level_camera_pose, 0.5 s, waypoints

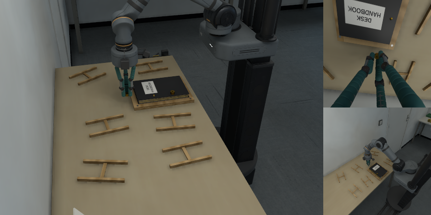R -144 757 1181, -1 100 0, 91 1 -41, 16. Base. Camera 814, 0 58 82, 100 0 0
R464689545499600500591501459016 B500500500

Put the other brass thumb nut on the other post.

R484683545500600501574500568007
